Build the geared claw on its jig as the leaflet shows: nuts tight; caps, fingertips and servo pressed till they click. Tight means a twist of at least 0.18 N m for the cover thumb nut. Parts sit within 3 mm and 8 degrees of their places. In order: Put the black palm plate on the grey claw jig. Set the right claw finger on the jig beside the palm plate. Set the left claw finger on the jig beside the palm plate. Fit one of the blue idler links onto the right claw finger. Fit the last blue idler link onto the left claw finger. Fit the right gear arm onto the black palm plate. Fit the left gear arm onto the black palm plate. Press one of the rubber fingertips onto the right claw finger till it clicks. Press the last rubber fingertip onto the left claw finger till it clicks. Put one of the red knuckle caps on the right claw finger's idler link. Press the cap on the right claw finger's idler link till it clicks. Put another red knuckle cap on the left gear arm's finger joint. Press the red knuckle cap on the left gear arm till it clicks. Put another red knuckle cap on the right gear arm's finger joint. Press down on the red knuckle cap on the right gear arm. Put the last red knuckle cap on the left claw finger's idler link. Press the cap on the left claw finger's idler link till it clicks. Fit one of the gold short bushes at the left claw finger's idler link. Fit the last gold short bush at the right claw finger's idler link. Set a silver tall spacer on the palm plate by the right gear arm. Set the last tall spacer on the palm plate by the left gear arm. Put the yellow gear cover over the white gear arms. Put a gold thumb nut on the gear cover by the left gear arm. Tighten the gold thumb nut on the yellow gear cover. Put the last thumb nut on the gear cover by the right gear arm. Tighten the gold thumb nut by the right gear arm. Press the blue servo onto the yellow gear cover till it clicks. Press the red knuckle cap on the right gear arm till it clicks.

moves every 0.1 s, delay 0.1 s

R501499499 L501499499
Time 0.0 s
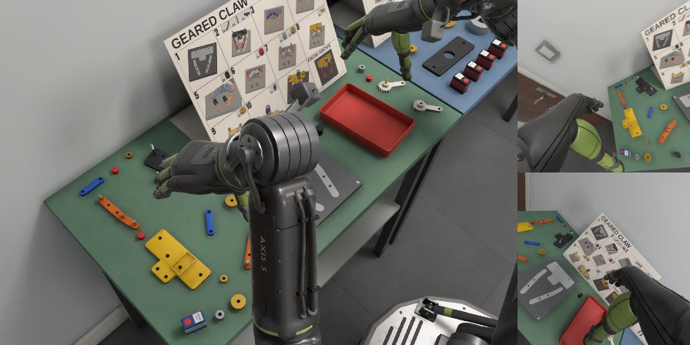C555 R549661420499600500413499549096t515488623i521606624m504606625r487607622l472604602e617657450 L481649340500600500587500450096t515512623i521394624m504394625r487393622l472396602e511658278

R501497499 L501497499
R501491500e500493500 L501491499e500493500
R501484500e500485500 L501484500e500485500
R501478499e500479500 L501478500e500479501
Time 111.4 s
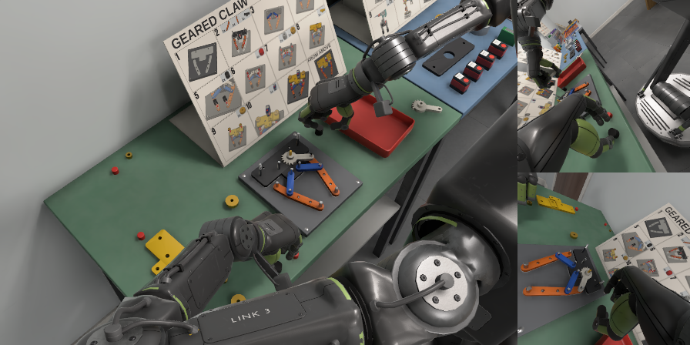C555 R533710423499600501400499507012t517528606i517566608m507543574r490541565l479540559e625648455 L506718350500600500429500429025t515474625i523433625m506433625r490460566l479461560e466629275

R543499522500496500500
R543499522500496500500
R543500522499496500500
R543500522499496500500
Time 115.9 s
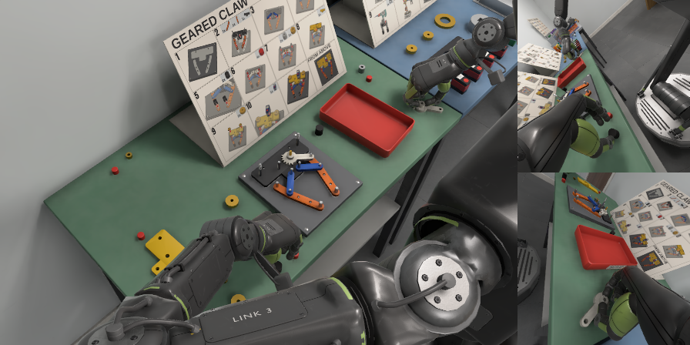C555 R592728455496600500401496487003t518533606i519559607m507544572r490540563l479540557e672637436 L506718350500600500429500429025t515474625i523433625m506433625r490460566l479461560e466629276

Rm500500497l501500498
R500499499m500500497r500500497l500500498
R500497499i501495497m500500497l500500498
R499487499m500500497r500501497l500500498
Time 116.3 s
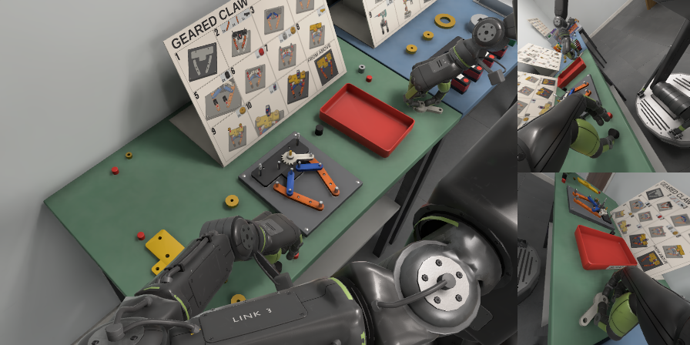C555 R592728455496600500401496487003t518533606i519559608m507544568r490540560l479540555e672637436 L506718350500600500429500429025t515474625i523433625m506433625r490460566l479461560e466629276

R497474499
R492464495500504500500m500500497r500501498l500501498
R485462491500509499500
R477473486500512499500
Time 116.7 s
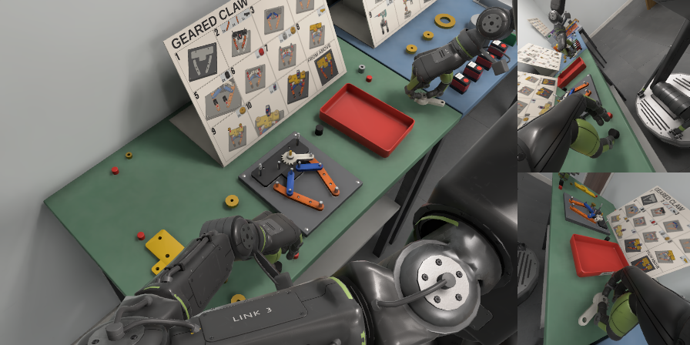C555 R590716454496600500400496491003t518533606i519559608m507544564r490541557l479541552e676634432 L506718350500600500429500429025t515474625i523433625m506433625r490460566l479461560e466629276

R471486483500514500500t499504498m500501499r499501499l500501499
R467493482500515500500
R468497482500515500500
R468499481500515500500
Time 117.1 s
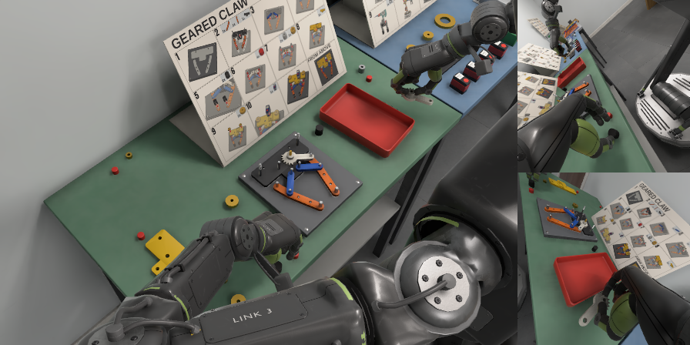C555 R579711448497600501400497509003t518533606i519559608m507544563r490542556l478542551e673636435 L506718350500600500429500429025t515474625i523433625m506433625r490460566l479461560e466629276

R466499480500516500500e469511524
R460499478500519500500e458514529
R456498476501521501500e445520530
R456499475501521501500e436523527
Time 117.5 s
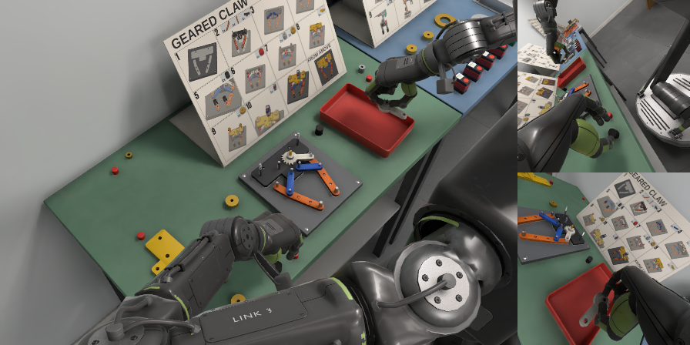C555 R564711439498600501406497533003t518533606i519559608m507545563r490542556l478542551e659641445 L506718350500600500429500429025t515474625i523433625m506433625r490460566l479461560e466629276

R455498475500521501500
R456499475500521500500
R456499475501521500500
R456499474501521500500e418523494
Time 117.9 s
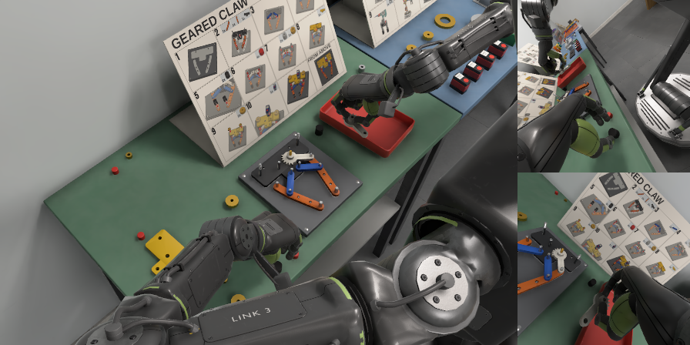C555 R544711428497600502421497561003t518533606i519559608m507545563r490542556l478542551e628652454 L506718350500600500429500429025t515474625i523433625m506433625r490460566l479461560e466629276

R457499474501520500500e421519485
R457499474501520500500e426517477
R458500474500520500500e433516471
R458500475500520500500e439513466
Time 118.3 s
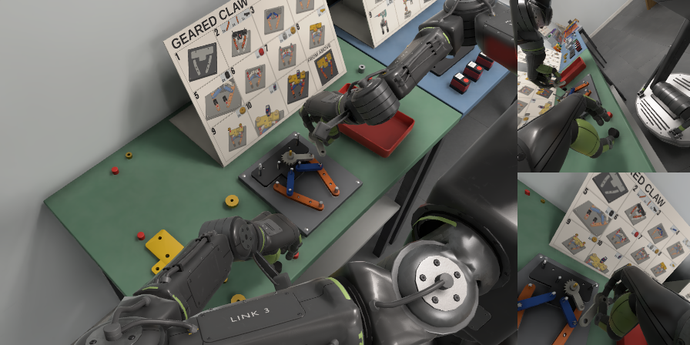C555 R522711415498600503447496585003t517533606i519559608m507545563r490542556l478542551e587663444 L505718350500600500429500429025t515474625i523433625m506433625r490460566l479461560e466629276

R465503479501517500500e452511467
R476507485501512500500e469509474
R487508491500507501500e483506484
R496503497500502501500e494502494
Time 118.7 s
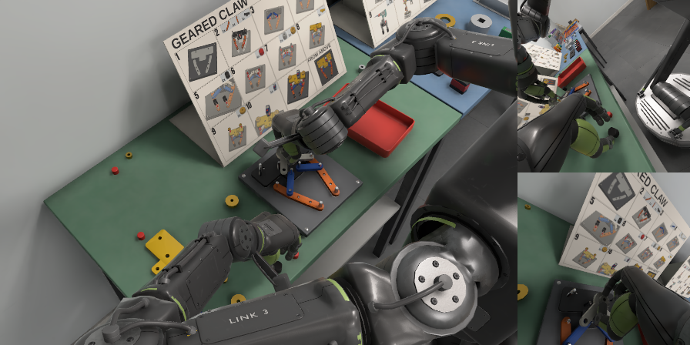C555 R509713407499600504466496594003t517533606i519559608m507545563r490542556l478542551e573666434 L505718350500600500429500429025t515474625i523433625m506433625r490460566l479461560e466628276

hold
hold
hold
hold
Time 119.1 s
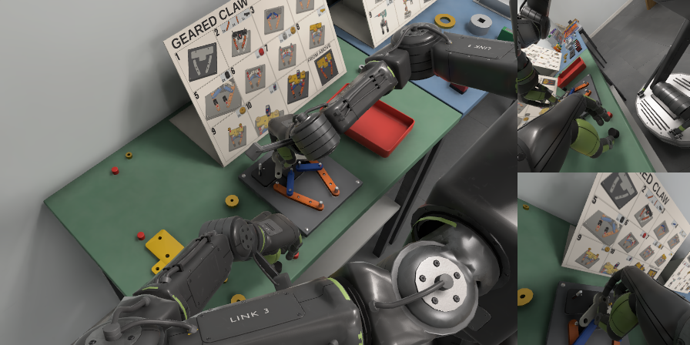C555 R507714406498600504468496595003t517533606i519559608m507545563r490542556l478542551e572667433 L506718350500600500429500429025t515474625i523433625m506433625r490460566l479461560e466628276

hold
R502499501
hold
hold
hold
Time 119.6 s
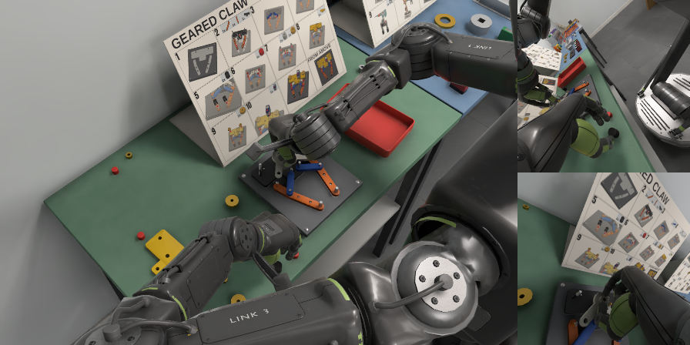C555 R508714406498600504468496595003t517533606i519559608m507545563r490542556l478542551e572667433 L505718350500600500429500429025t515474625i523433625m506433625r490460566l479461560e466628276

R501501498499502499500
R500503496499503497500t501503498i500495498r500501499
R500504497499502498500
R501503499
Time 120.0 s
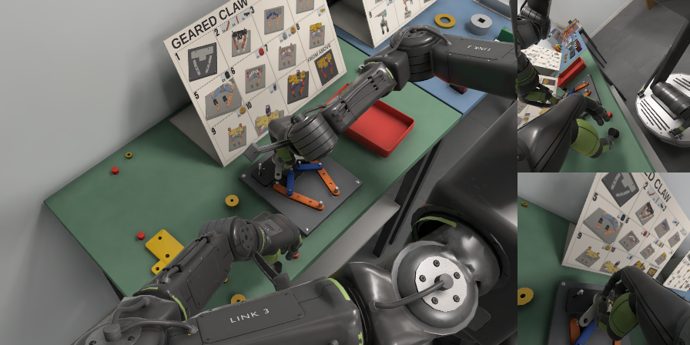C555 R507715405501600503471498596003t518533606i518559608m507545563r490543556l478542551e571668431 L506718350500600500429500429025t515474625i523433625m506433625r490460566l479461560e466628276

R502502501
R502502501
R501503500
R501503499
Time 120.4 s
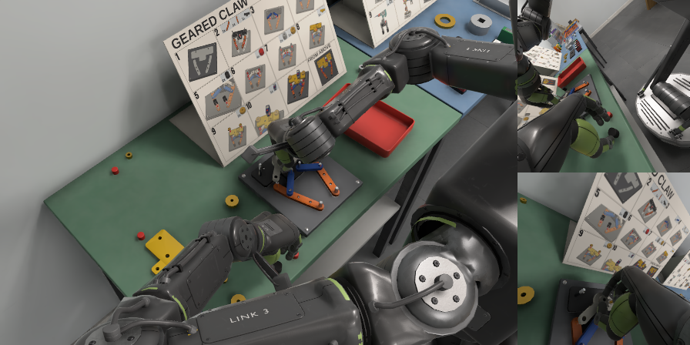C555 R507717406501600502471498596003t518533606i518559608m507545563r490543556l478542551e571668431 L506718350500600500429500429025t515474625i523433625m506433625r490460566l479461560e466628276

R501501499
hold
hold
R501500500499496499500
